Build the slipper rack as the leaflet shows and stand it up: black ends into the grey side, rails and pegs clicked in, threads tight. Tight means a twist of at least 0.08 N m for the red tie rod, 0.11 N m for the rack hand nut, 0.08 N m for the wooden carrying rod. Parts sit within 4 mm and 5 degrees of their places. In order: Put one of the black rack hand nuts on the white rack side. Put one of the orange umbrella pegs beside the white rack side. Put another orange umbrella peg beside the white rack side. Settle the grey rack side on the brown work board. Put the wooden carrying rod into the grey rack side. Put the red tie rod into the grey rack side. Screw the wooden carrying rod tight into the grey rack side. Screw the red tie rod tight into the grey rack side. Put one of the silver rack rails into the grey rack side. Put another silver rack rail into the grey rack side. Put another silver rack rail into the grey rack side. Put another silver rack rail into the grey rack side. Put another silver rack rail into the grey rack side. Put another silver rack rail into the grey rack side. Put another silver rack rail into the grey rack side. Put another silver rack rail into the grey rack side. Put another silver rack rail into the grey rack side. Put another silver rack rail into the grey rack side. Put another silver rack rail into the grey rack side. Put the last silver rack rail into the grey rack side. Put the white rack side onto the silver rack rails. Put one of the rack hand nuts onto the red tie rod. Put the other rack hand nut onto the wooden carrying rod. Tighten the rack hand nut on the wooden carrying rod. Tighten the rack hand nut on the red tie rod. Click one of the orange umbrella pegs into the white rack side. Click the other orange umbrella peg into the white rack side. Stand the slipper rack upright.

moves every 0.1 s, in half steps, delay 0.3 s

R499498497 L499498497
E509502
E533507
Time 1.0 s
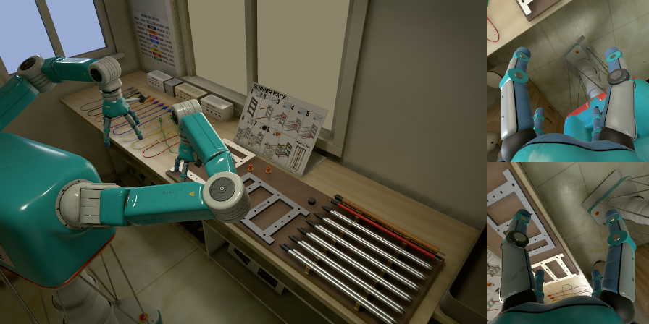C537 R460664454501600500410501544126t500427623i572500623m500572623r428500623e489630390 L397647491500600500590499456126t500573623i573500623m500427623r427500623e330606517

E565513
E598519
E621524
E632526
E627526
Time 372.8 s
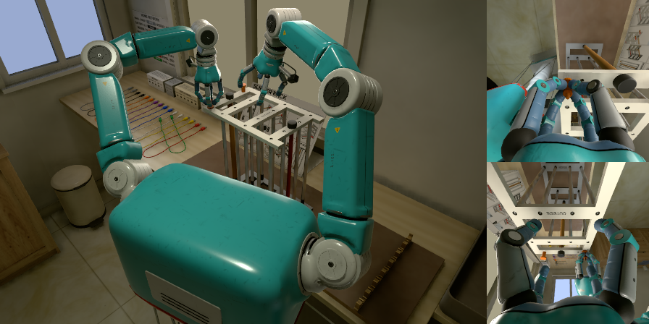C537 R510606480474592528404473499100t500443623i557500623m500557623r444500623e551575401 L471626499500600500502500600008t500510623i511500622m500488623r489500622e406580469

Li491500496r510500495
Lt500499500i500500501m500507497r501500500
Lt500521506i530500507m500482505r472500507
Lt500546505i565500499m500462506r432500498
Lt500551502i579500486m500449503r426500491
Lt500543496m500453497r437500480
Lt500524494m500468493r468500483
Lt500512496r485500489
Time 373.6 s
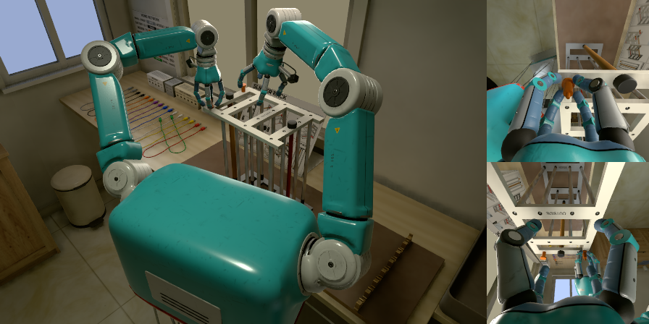C537 R510606480474592528404473499100t500443623i557500623m500557623r444500623e551575401 L471626499500600500502500600037t500528628i533500629m500477627r467500629e406580469

Lt500506498i506500495r494500495
Lm500496499r496500496
Lt500496500m500504500
L497496497499500492500t500488500m500512500
L497496497501500485500i501500499
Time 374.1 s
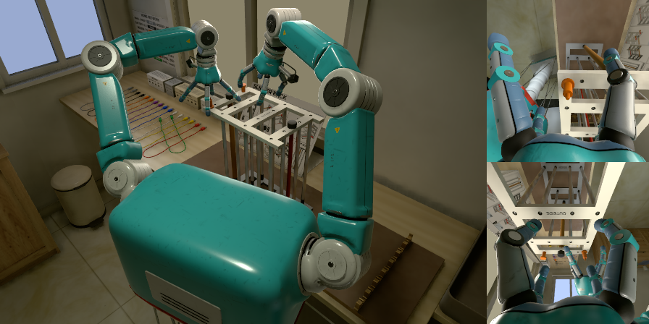C537 R510606480474592528404473499100t500443623i557500623m500557623r444500623e551575401 L471626499500600500502500600126t500572624i593500611m500429623r406500611e406580469

L495496498501500478500t500490499m500511499
L496498499499500473500t500493499m500511499
L496498499499500471500t500494500m500512500
L495498498499500471500t500494500m500513500
L495498498499500471500t500494500m500513500
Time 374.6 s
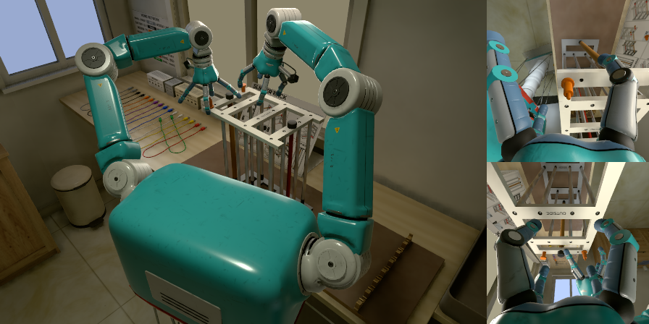C537 R510606480474592528404473499100t500443623i557500623m500557623r444500623e551575401 L471626499510600500502500600107t500561623i596500609m500440623r404500608e401582469

L495498498500500468500t500493500m500512500
L497498499500500468500t500492500m500512500
L496498499499500471500t500492500m500512500
L496500499499500471500t500492500m500512500
L497500497500500468500t500491500m500512500
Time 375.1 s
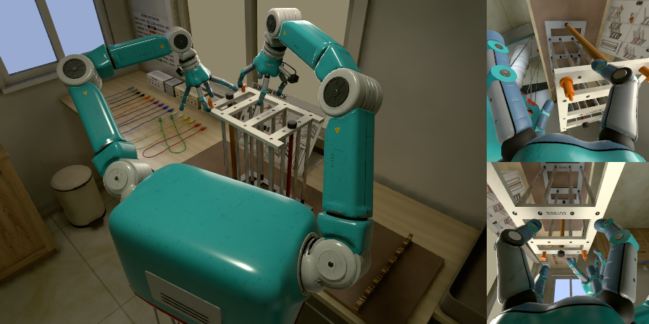C537 R510606480474592528404473499100t500443623i557500623m500557623r444500623e551575401 L471626499538593499502500600080t500551623i596500609m500458623r404500608e387590468

L497500497500500468500t500488500m500512500
L495500498499500471500t500488500m500505500
L496500499499500471500t500488500m500505500
L497500499500500470500t500488500m500503500
L497500499499500471500t500498499m500504499
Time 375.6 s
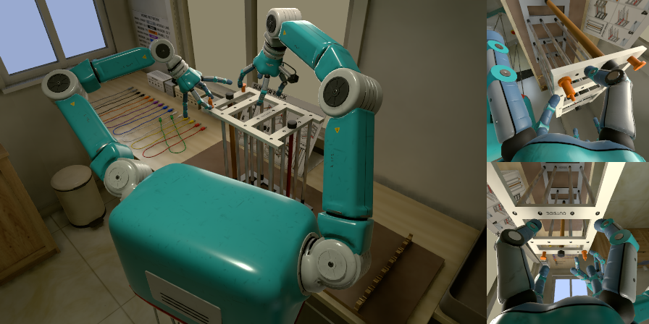C537 R510606480474592528404473499100t500443623i557500623m500557623r444500623e551575401 L471626499563578499502500600051t500538623i596500608m500474623r404500608e375599465

L497500497498500469500t500495498i498500502m500510497r501500501
L499502496500500468500t500497500i501500500m500501500r500500501
L499502498500500470500t500494499i499500501m500505498
L497500499499500471500t500492497i497500503m500508496r503500503
L497500497498500469500t500501501i500500499m500498501r501500500
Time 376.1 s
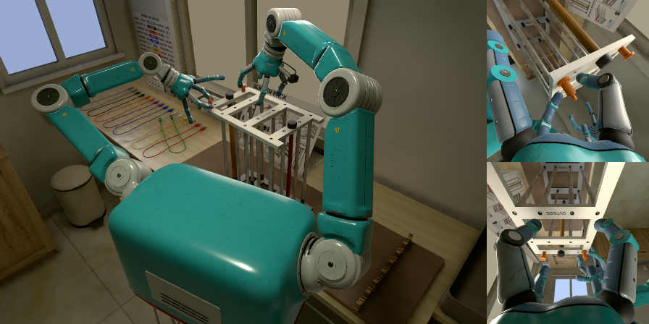C537 R510606480474592528404473499100t500443623i557500623m500557623r444500623e551575401 L470626499582557498502500600032t500526623i596500609m500481622r404500608e367608461

L497502497499500471500t500498500i501500499m500502500r501500501
L499502498500502470500t500502502i503500497m500492503r498500498
L499500498500502468500t500500501i502500498
L499502498498500469500
L499502498499500471500
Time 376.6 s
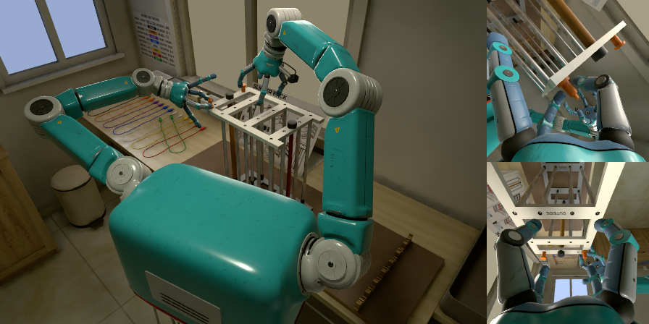C537 R510606480474592528404473499100t500443623i557500623m500557623r444500623e551575401 L470626499595532498502500600022t500521622i594500610m500485621r406500610e361614457

L499500496500500470500
L499500496500500468500
L499500498500500468500
L500500500500500470500
L500500500499500473500
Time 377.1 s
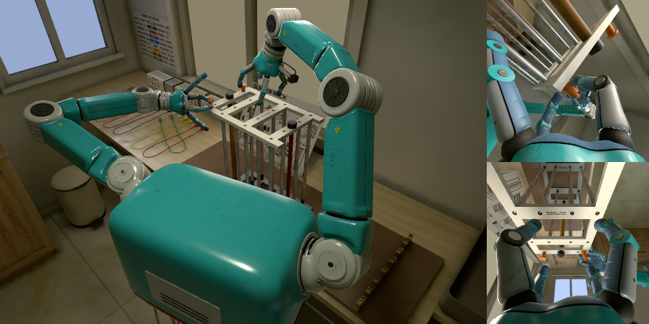C537 R510606480474592528404473499100t500443623i557500623m500557623r444500623e551575401 L470627499600504497503500600027t500521623i596500608m500480623r404500608e360617456

L499498498499500479500
L499498498501498485500
L499498498501498491500
L499498498501500496500
hold
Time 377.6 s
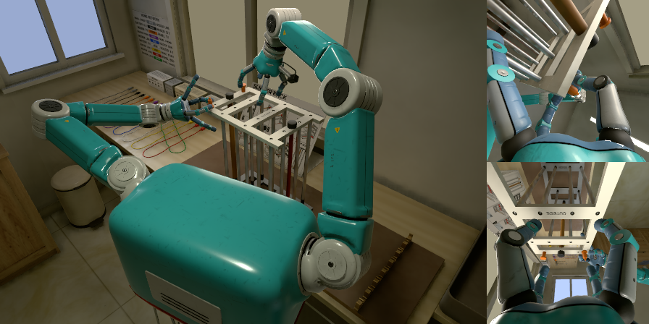C537 R510606480474592528404473499100t500443623i557500623m500557623r444500623e551575401 L470627499598478497503500600028t500521623i596500608m500479623r404500608e362616460

hold
hold
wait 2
L498498501
hold
L498498501
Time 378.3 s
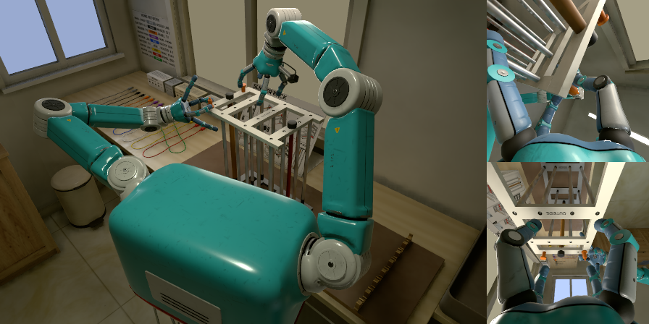C537 R510606480474592528404473499100t500443623i557500623m500557623r444500623e551575401 L470627499597474498502500600028t500521623i596500608m500479623r404500608e363616461

L499498503t500496500m500503500
Lt500495500m500504500
Lt500495500
L499498498t500495500m500504500
Lt500495500m500504500
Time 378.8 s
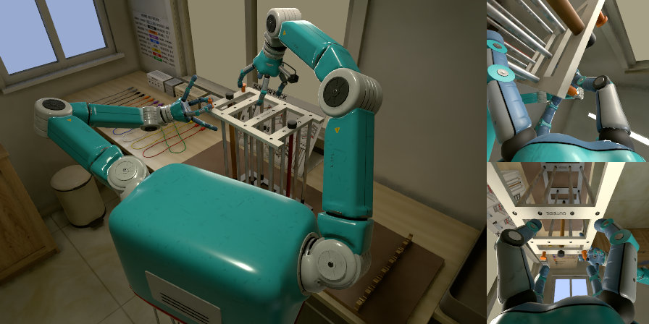C537 R510606480474592528404473499100t500443623i557500623m500557623r444500623e551575401 L470627500597474498502500600025t500519623i596500608m500480623r404500608e363616461

Lt500495500m500504500
Lt500495500m500504500
Lm500505500
Lt500498499m500502499
Lt500496497i499500501m500507496r502500502
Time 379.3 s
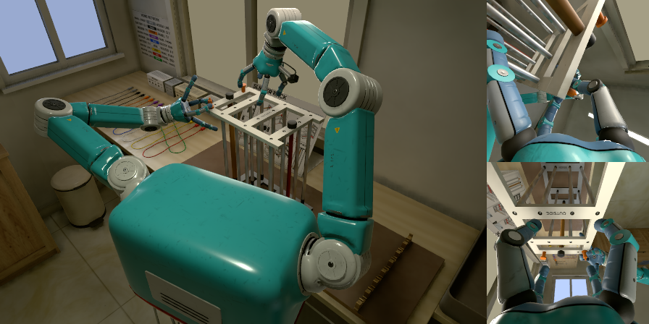C537 R510606480474592528404473499100t500443623i557500623m500557623r444500623e551575401 L470627500597474498502500600013t500512623i596500608m500485623r404500608e363616461

Lt500492495i497500503m500512493r504500504
Lt500491495i495500504m500513493r505500504
L497496499t500491495i495500504r505500504
L496486499i495500504r505500504
L496472499i495500504r505500504
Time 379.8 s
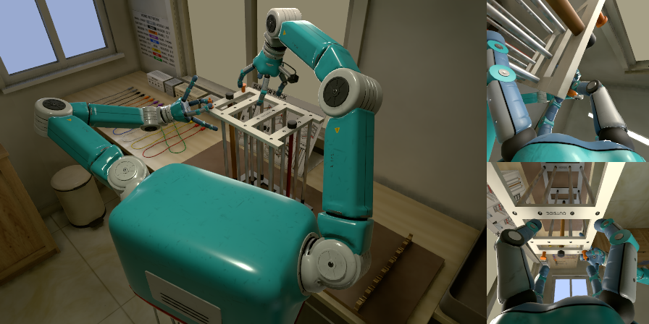C537 R510606480474592528404473499100t500443623i557500623m500557623r444500623e551575401 L470627500597474498502500600009t500510623i595500609m500487622r405500610e363616461

L495466498511498501500i494500504r506500504
L493466498525494504500
L494470500544490506500i494500504r506500504
L496480499562486508500i494500503r506500503
L497490499580486511500
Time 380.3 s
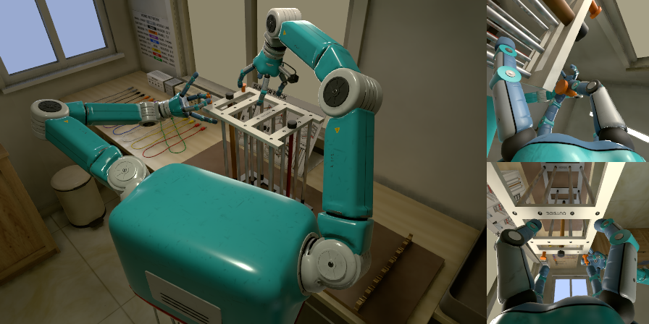C537 R510606480474592528404473499100t500443623i557500623m500557623r444500623e551575401 L469622500597475498501494600009t500510623i587500615m500487622r413500616e362616459

L499494498591486511500i494500503r504500502
L500496500592486511500r505500502
L499496498595490512500
L499496498596494514500i497500502r504500502
L499496498595496512500
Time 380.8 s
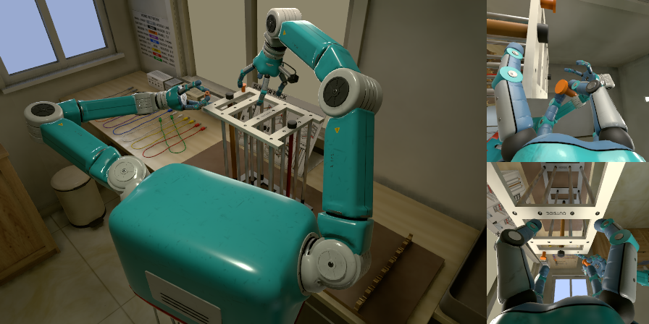C537 R510606480474592528404473499100t500443623i557500623m500557623r444500623e551575401 L468619500599486497493431572009t500510623i580500619m500487622r420500620e360617456

L500496500595498512500
L498498501595502512500
L497496499595504512500
L499496498592508511500
L499496498595510512500
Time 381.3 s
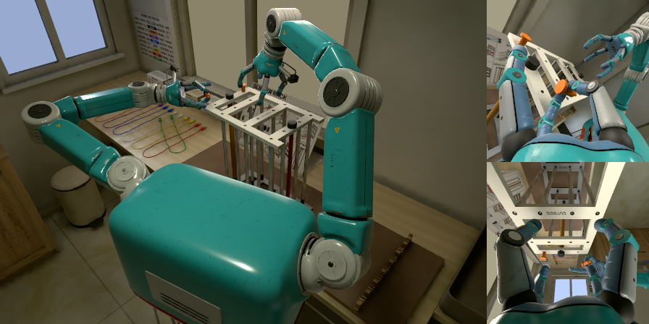C537 R510606480474592528404473499100t500443623i557500623m500557623r444500623e551575401 L468619500600502497502401489009t500510623i576500622m500487622r425500622e359617455

L501498497595512512500
L502496499593516513500
L503498501587518513500
L510500505571516510500
L520504510555512507500
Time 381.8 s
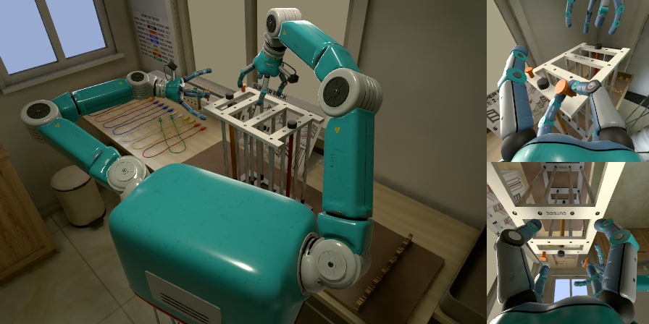C537 R510606480474592528404473499100t500443623i557500623m500557623r444500623e551575401 L468619500599517497507448415009t500510623i576500622m500487622r425500622e359616455

L525506512533508504500
L523508513515504501500
L515506507e512488511
L505502502
hold
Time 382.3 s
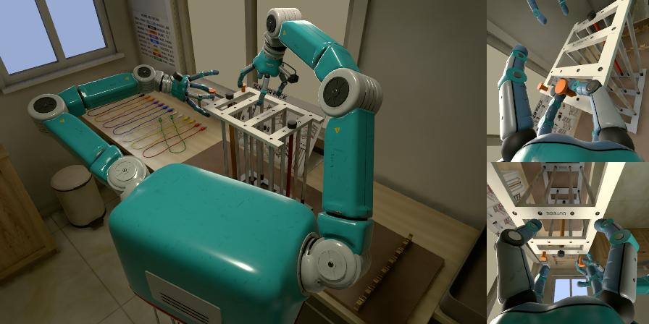C537 R510606480474592528404473499100t500443623i557500623m500557623r444500623e551575401 L473621503597526498498499400009t500510623i576500622m500487622r425500622e363613460

hold
hold
hold
hold
L496504501501500502500
L492510503
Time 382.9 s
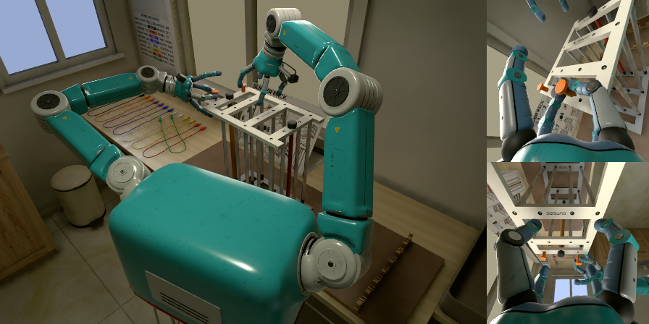C537 R510606480474592528404473499100t500443623i557500623m500557623r444500623e551575401 L475622504597526498498500400009t500510623i576500622m500487622r425500622e365612461

L494510502
L497508499
L499506498
L499504498
L499504498
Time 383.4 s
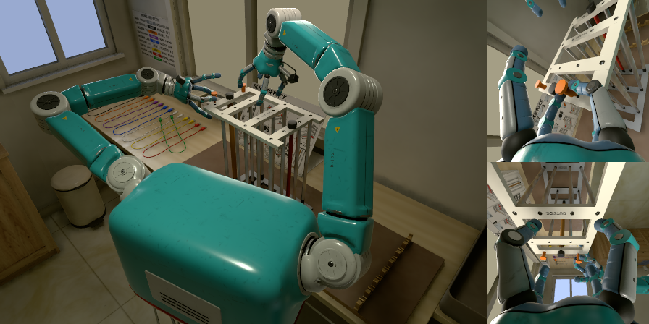C537 R510606480474592528404473499100t500443623i557500623m500557623r444500623e551575401 L474624504596526498498500400009t500510623i576500622m500487622r425500622e364612461

L499504498
L499504498
L500504500
hold
L499502498
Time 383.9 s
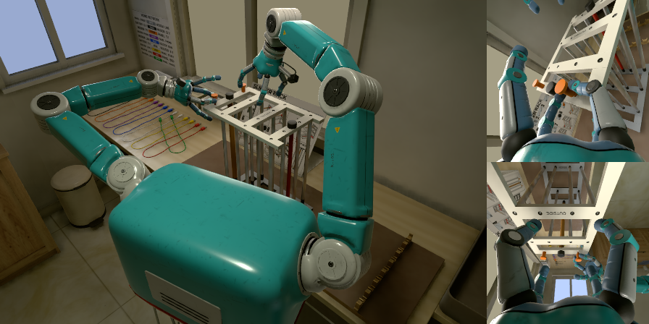C537 R510606480474592528404473499100t500443623i557500623m500557623r444500623e551575401 L474625504596526498498500400009t500510623i576500622m500487622r425500622e364612461

hold
hold
L500506500t500489494i501500500m500516491r499500499
L499512498t500481488i502500499m500527481r497500498
L499514498t500475481m500535471r497500499
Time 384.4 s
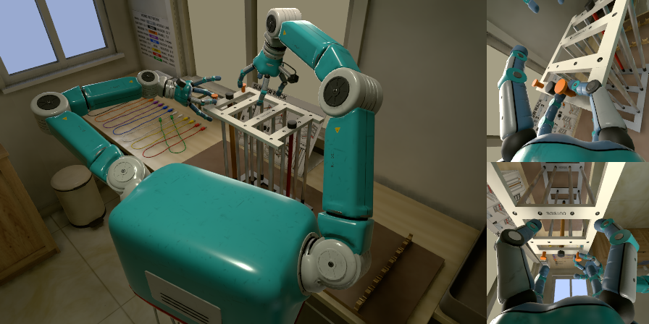C537 R510606480474592528404473499100t500443623i557500623m500557623r444500623e551575401 L474626504597526498498500400009t500510623i576500622m500487622r425500622e364613461

L498516501i500500499m500535470r499500500
L498518501i499500500r501500501
L500520500i498500501
hold
L499510498
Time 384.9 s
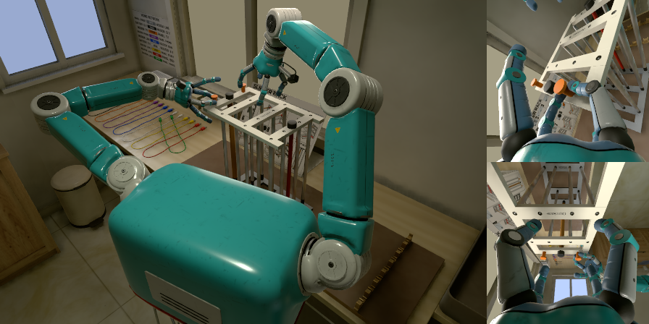C537 R510606480474592528404473499100t500443623i557500623m500557623r444500623e551575401 L474627504597526498498500400007t500509622i577500621m500488622r422500621e364613461

L500504500
L500496500t500481487m500528479r501500500
L500496500t500493496m500511494
Lt500501500m500499500r499500500
Lt500502500m500498500r499500500
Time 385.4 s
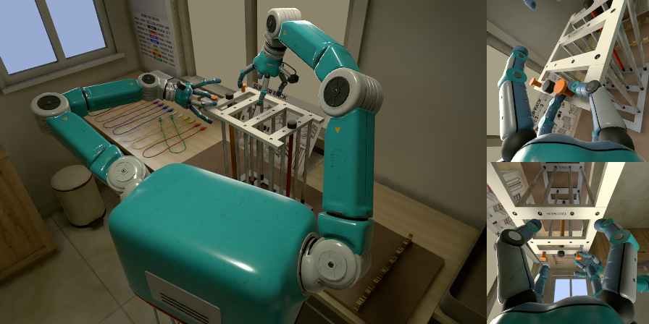C537 R510606480474592528404473499100t500443623i557500623m500557623r444500623e551575401 L474628504597526498498500400007t500508622i576500622m500488622r424500622e364613461

Lt500503500m500497500
Lt500503500m500496500
Lt500509500i510500494m500493500r491500495
Li512500494m500495500r489500493
Li512500493m500497501r489500493
Li511500493r490500493
L497496499m500499501r490500493
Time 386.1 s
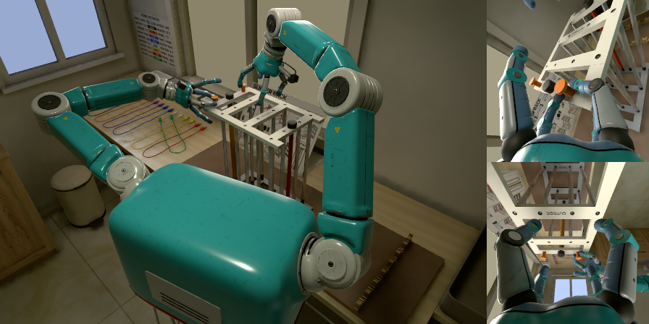C537 R510606480474592528404473499100t500443623i557500623m500557623r444500623e551575401 L474628504596526498498500400018t500514623i577500621m500483622r422500621e364613461

L493494498i506500495r492500494
L485492499i503500497
L477490500i503500497r498500498
L468488498i505500495
L456486500i506500495
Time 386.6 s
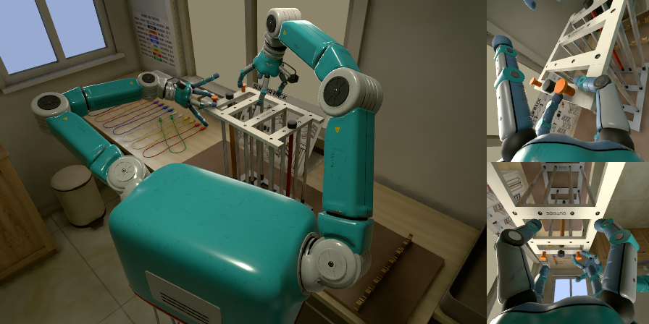C537 R510606480474592528404473499100t500443623i557500623m500557623r444500623e551575401 L473627504596526498498500400027t500520623i591500613m500480623r406500610e364613461

L449486500r498500498
L453488499r497500497
L466490499i502500498
L483494499
Lr498500498
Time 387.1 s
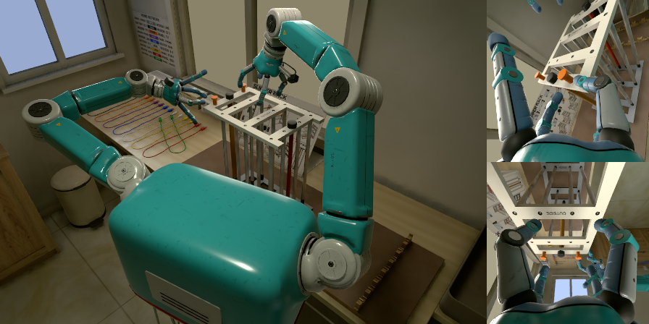C537 R510606480474592528404473499100t500443623i557500623m500557623r444500623e551575401 L463625505596526498498500400027t500520623i594500610m500479623r406500611e359616455

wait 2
Lt500501501r497500497
Lt500508503i497500502m500492502r500500499
Lt500524506i490500508m500476505r507500505
Lt500537503i482500512m500459503r515500510
Lt500543498i480500512m500455498r518500510
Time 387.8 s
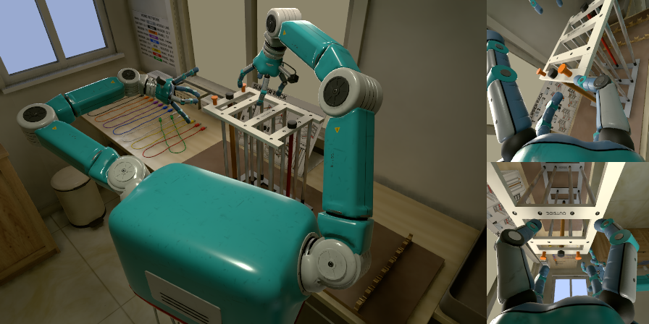C537 R510606480474592528404473499100t500443623i557500623m500557623r444500623e551575401 L459624505596526498498500400028t500521623i596500609m500479623r406500611e358617453

Li484500509m500467495r513500506
Lt500518495r506500502
Li496500502r500500499
Lr497500498
R499498498502496499500t500506500i496500500m500496500r505500500 L496498501498500501500t500496500i495500500m500503499r501500497
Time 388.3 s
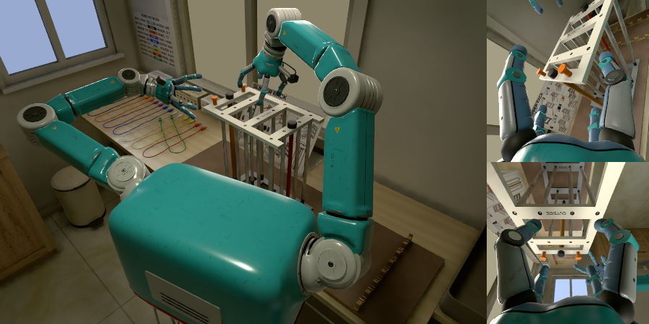C537 R510606480474592528404473499100t500443623i557500623m500557623r444500623e551575401 L459624505596526498498500400123t500569625i575500622m500432625r429500625e358617453

R502502499504480494500t500514500i488500500m500488500r512500500 L491508510483494506500t500486500i488500500m500511500r508500497
R506508500508462487500t500513500r512500500 L484520520462488513500t500487500m500512500
R511514501512442479500t500508500i488500500m500488500r512500500 L479532532445484519500t500490499i489500499m500511499
R513518502515428476500t500503500i495500500m500495500r505500500 L477542539432480523500t500494500i489500500m500511500r508500499
R514520504515422476500t500502500i495500500m500495500r505500500 L483552537426478525500t500495500i489500500m500511500r510500500
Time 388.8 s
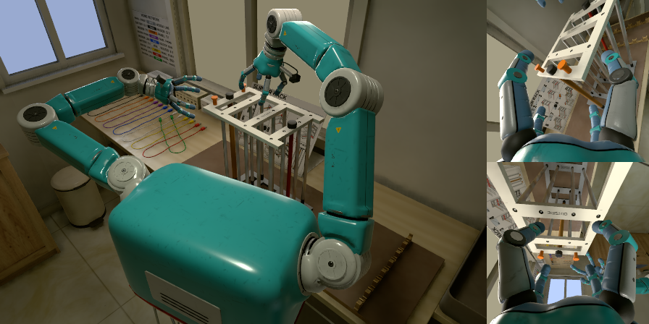C537 R511607480474592528404476488085t500452623i551500623m500551623r450500623e552576401 L457626506596529498501490400115t500564624i565500624m500435624r437500625e358617453

R512522504515420476500t500493500i498500500m500498500r502500500 L492560532424478524500t500495500i488500500m500512500r511500500
R512524504514418474500t500505499i484500498m500485498r515500498 L505572526421480523500t500495500i489500500m500512500r511500500e540488548
R512528504512418475500t500503500i498500500m500499500r501500500 L517582519420482521500t500494500i488500500m500512500r511500500e550488555
R511534507511422477500t500513498i487500497m500487497r513500497 L530590513421484516500t500493500i488500500m500512500r511500500
R511536507511430482500t500501500i506500501m500505501r494500501 L537598510421486510500t500492500i490500500m500505500r512500500
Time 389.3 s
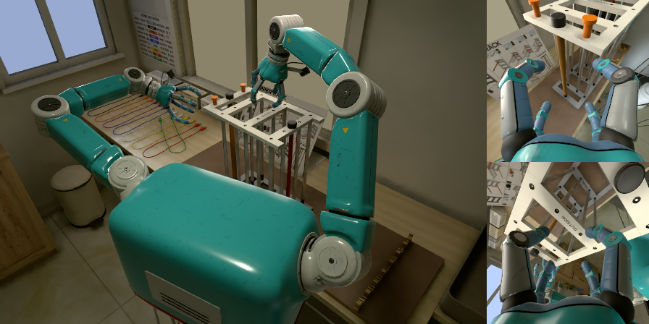C537 R514613481477595524433502426074t500454623i542500623m500542623r459500623e556580405 L453641516589545489526433430089t500554623i549500623m500451623r449500624e363615461

R506528504508448487500 L541602507422488506500t500491500i495500500m500505500r505500500
R503520503505466490500i508500501 L542604505425488502500t500491500i496500500m500503500r505500500
R500510500502482495500m500504500 L541604503427488497500t500497500i494500499m500507499r506500499e570566563
R499502498 L540604501430488492500t500488498i480500494m500521494r521500494e570584556
L539600502434490491500t500495500i499500500m500501500r501500500e565596543
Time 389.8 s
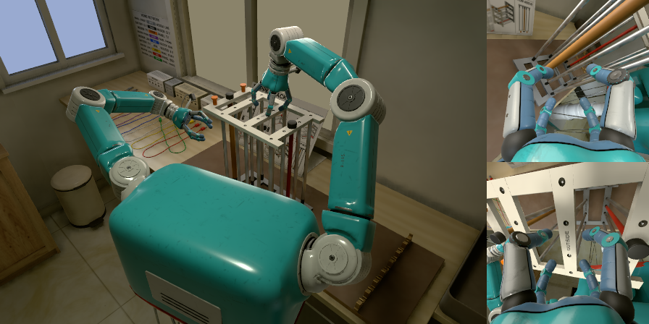C537 R517622483481596520490518402064t500460623i538500623m500538623r462500623e559586410 L463668519587537467539408499067t500543623i537500623m500463623r462500624e380617479

R499498498500500500500 L534590499442490490500t500488498i488500497m500512497r513500497e560602532
L527570497454492490500t500501501i510500503m500490503r491500503
L518544496470494493500r493500501
L508522497484496497500
L502506499
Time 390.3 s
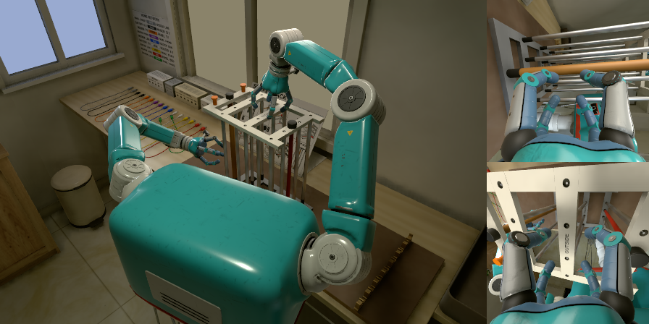C537 R518623483482596519496519402067t500459623i541500623m500540623r459500623e560587411 L474694520592507460530423557043t500531622i526500621m500474621r474500622e398640493

R499496498 Li502500500m500498500
hold
L499496498500500500500
hold
hold
R497506497 L508498497
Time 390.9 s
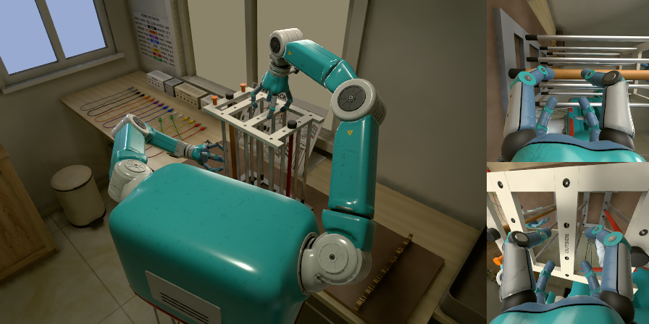C537 R518623483482596519496519402067t500459623i541500623m500540623r459500623e560587411 L476699520592500462527429565056t500535623i535500623m500465623r465500623e402649493

R493516498 L519498494
R492526501 L530496490
R491536503 L539496485
R489542506 L546496480
R489544506 L546496480
R491536505 L537496483e519498506
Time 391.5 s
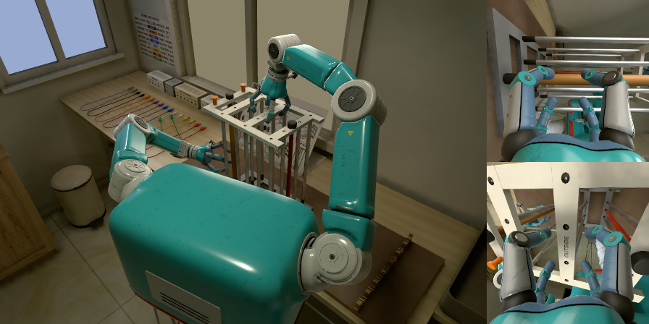C537 R516628484482596519496519402067t500459623i541500623m500540623r459500623e560587411 L481699519592500462527429565056t500535623i535500623m500465623r465500623e403649494

R492524503t500504500i496500500m500496500r504500500e497504503 L527498487t500495500i495500500m500505500r504500500
R496512501t500512500i488500500m500488500r512500500 L514498493i494500500m500506500r505500500
Rr512500500 Lt500495500
Rt500512500i488500500m500488500r512500500 Lt500495500i494500500m500506500r505500500
Rt500512500i488500500m500488500r513500500 Lt500495500i494500500m500506500r505500500
